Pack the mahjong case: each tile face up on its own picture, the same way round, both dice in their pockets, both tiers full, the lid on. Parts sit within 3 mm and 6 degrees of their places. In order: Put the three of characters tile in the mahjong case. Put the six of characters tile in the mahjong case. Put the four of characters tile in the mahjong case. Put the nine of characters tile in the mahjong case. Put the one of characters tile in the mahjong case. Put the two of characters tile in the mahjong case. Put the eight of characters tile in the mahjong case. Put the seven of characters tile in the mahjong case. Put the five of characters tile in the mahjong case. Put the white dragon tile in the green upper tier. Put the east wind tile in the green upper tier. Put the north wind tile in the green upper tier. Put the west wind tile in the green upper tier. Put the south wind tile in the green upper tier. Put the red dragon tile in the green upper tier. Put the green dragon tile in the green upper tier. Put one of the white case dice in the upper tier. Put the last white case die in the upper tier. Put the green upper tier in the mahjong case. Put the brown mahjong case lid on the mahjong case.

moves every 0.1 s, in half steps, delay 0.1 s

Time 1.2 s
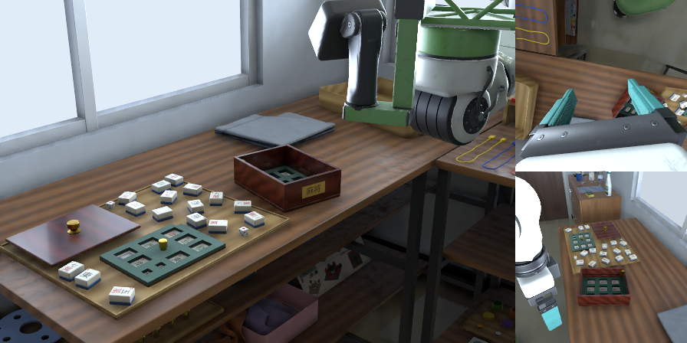C522 R593598645500600500465500406094e646551584

hold
B502503497
B507511490
B515521480
B522531471
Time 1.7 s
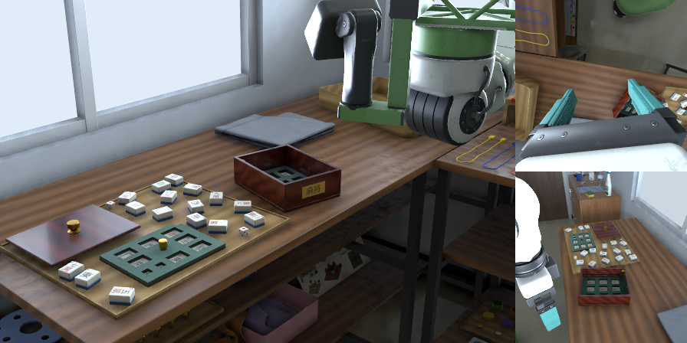C522 R593598644500600500463500407094e646551582

B528539464
B532545458
B535548454
B537550452
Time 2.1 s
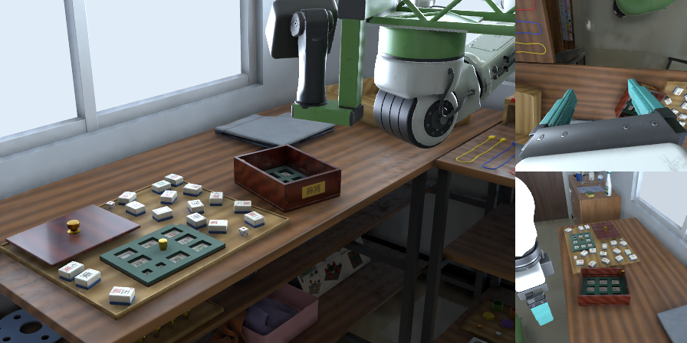C522 R592598639500600500452500412094e638551572

B536549453
B534546456
B530541461
B525535467
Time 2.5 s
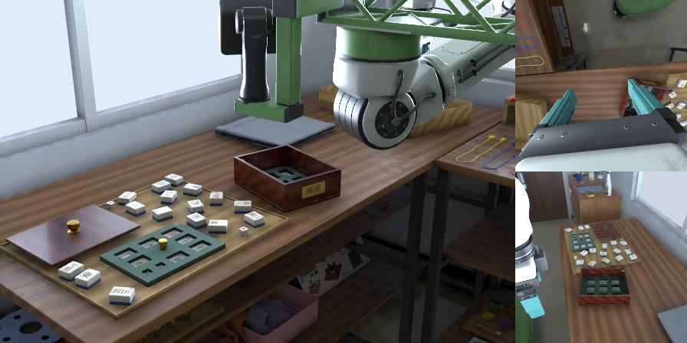C522 R590598634500600500441500420094e627551561

B518526476
B511516485
hold
hold
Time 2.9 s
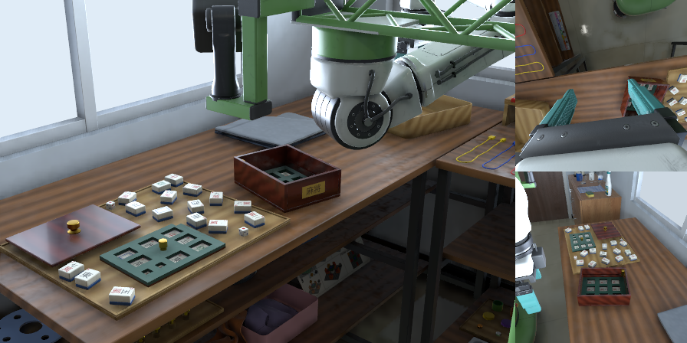C522 R589598631500600500435500424094e620551555

hold
hold
hold
R496524499500490500460
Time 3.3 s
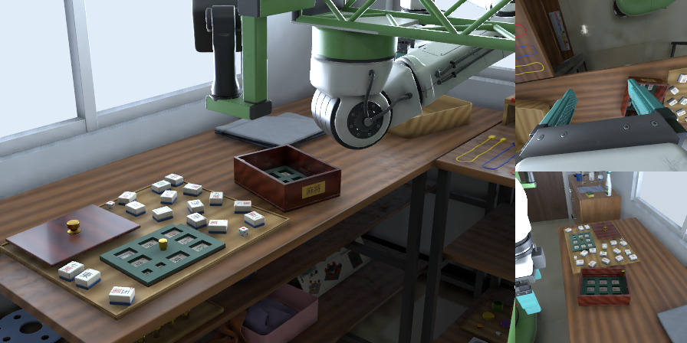C522 R590598631500600500436500424094e620551555

R490554500500480500460
R467586499500468500460
R443602497500458500500
R415598497500452500462
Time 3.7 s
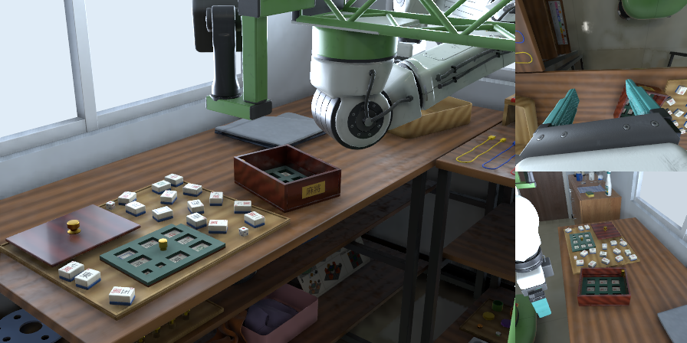C522 R585611631500600500450500414082e621556557

R396582496500450500500
R382566495500450500500
R376554494500452500500
R370542494500452500500
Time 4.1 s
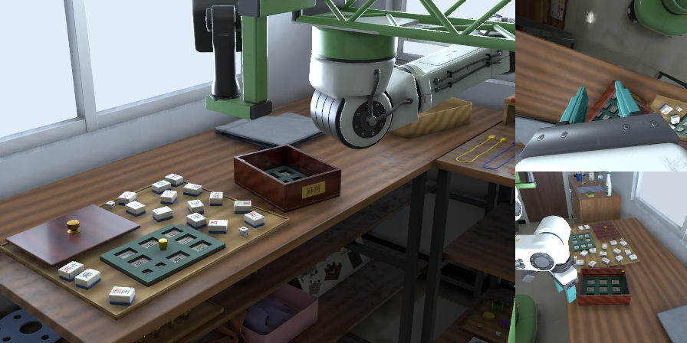C522 R563628630500600500484500401048e619566567

R367534496500452500500
R366528493500452502500e435524584
R366524493500452502500e428522582
R364518495502452500500e417518581
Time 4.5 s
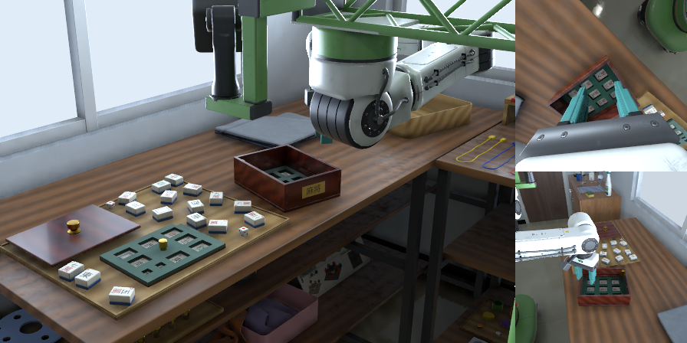C522 R535635628500600499519499402049e607570584

R364514495502452500500
R364510495500450502500
R364510495500450502500
R364506495500452500500
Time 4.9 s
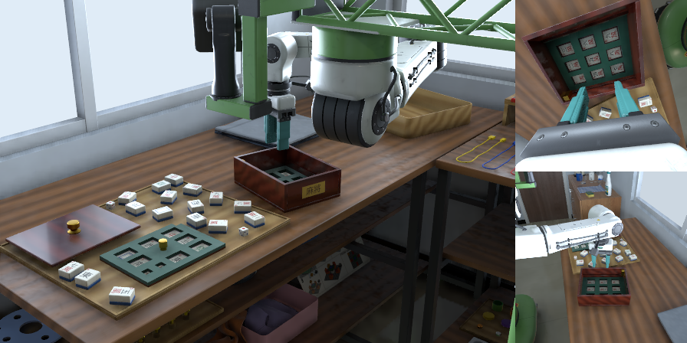C522 R506638627500600499553499415049e587573601

R364504495502452500500
R364502495502452500500
R364502493500452500500
R370502492500454502500
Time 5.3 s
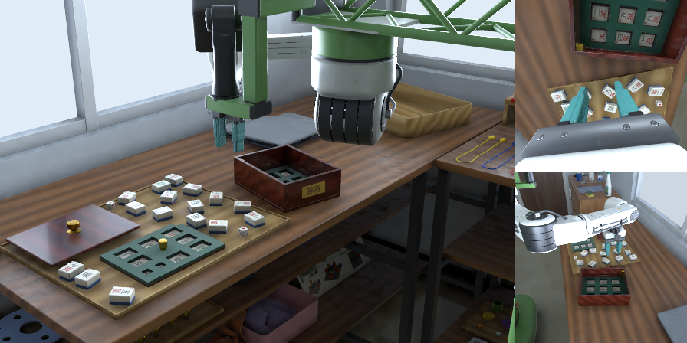C522 R477639626501600500579500439049e561575611

R386504496500460502500
R420512498502472500500
R453520499502484500500
R480514499
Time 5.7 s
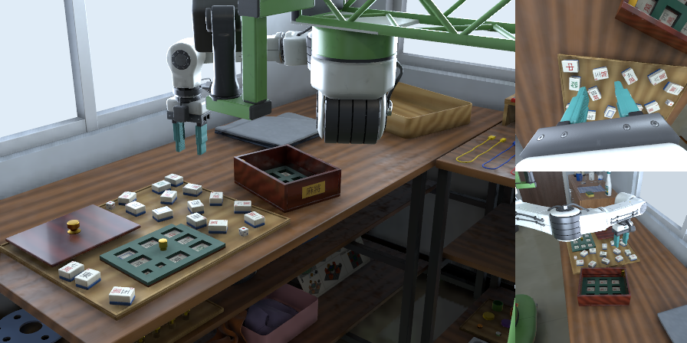C522 R456641625501600500592499461049e538577614

hold
hold
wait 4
R501498502
hold
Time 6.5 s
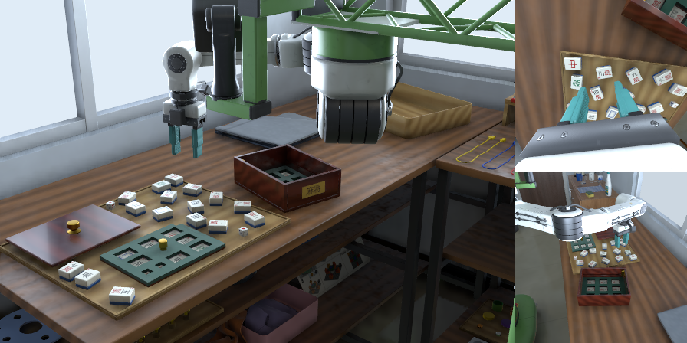C522 R454642625500600500592500462049e536578614

hold
hold
R502518499
R507540497
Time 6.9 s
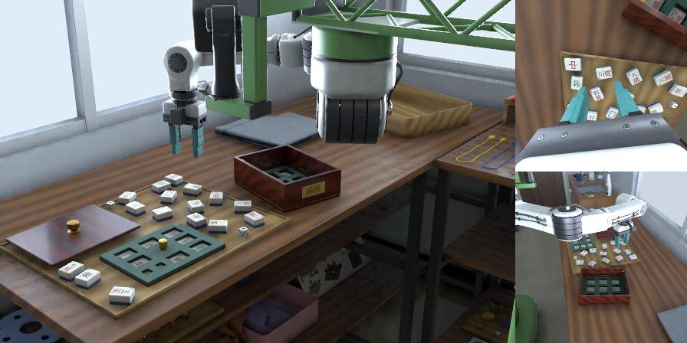C522 R454642625500600500592500462049e536578614

R511564498
R511574498
R509564498
R507542497
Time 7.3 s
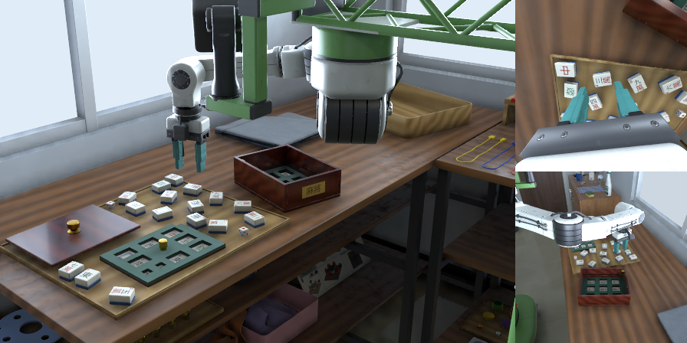C522 R456654625500600500592500462049e537584614

R502518499
R500506500
hold
hold
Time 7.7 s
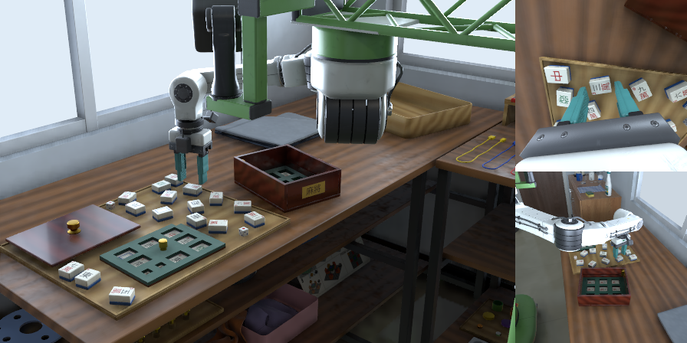C522 R457660624500600500592500462049e538587614

hold
R500506500
R500516500
R499522498
R499522498
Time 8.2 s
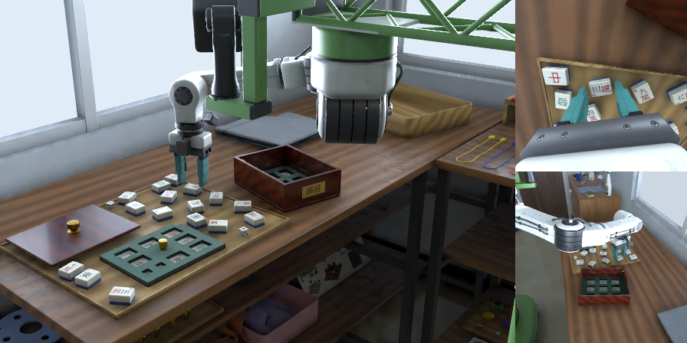C522 R457662624500600500592500462049e537588614

R500518500
R502516500500500500480
R500510500
R500506500
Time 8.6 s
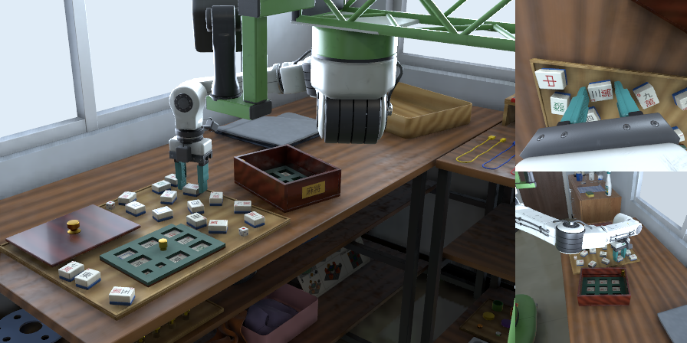C522 R457666624500600500592500462049e537590614

R500502500
hold
hold
hold
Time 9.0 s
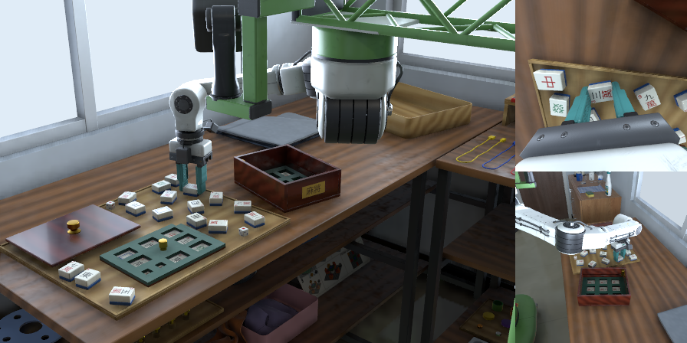C522 R457667624500600500592500462039e537591614

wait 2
R500472500
R506442501500502500500
R531420515500512500500e539462501
R563418531500524500500
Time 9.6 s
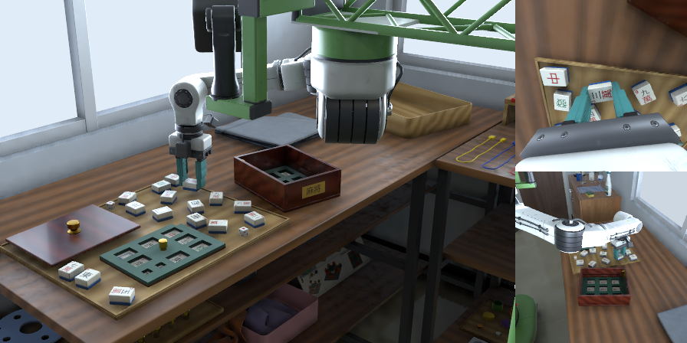C522 R457661625500600500592500461039e538588614

R590424546498530500500
R605438551498532500500
R614462555500532500500
R622484559500532498500
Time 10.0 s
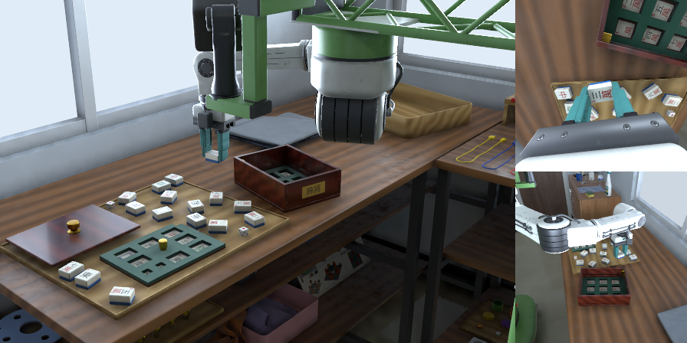C522 R474646633500600500583500444039e554580613

R623496562500530500500
R623498562500530500500
R616500556500530500500
R604506549500526498500
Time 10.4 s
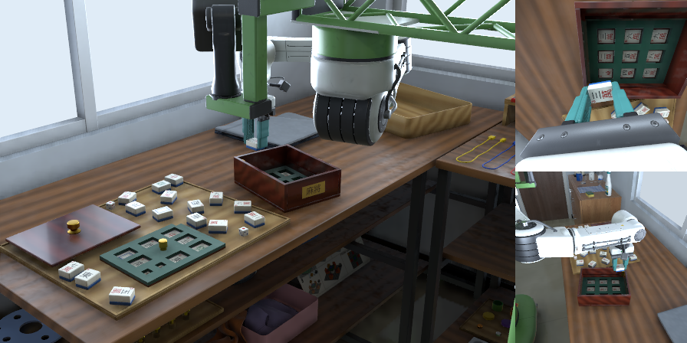C522 R499643646499600500568500427039e573578608

R574514536500518498500
R542518522500510500500
R516512510
hold
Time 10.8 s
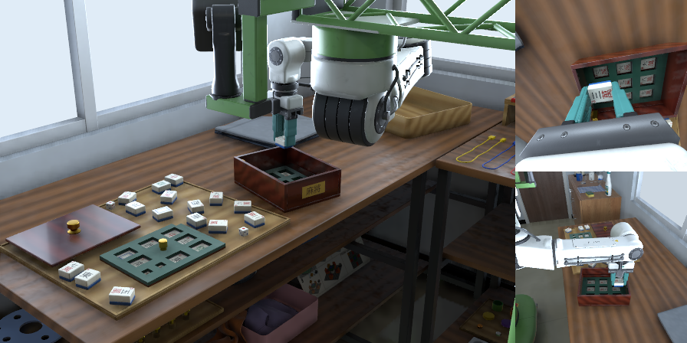C522 R515646654500600500557500418039e581579604

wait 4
R500500498
hold
R500500500
hold
hold
hold
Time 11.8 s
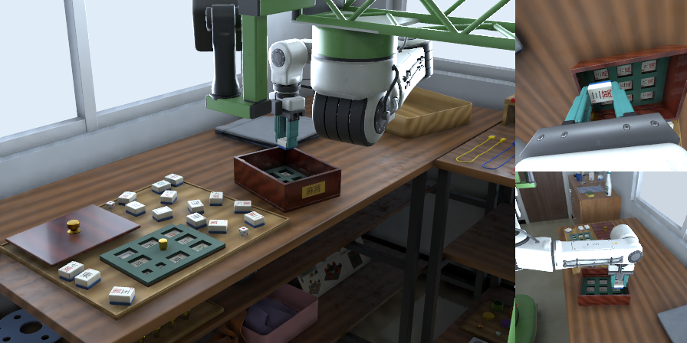C522 R516647654500600500557500418039e581579604

R500526500
R500554500
R500568500
R500564500
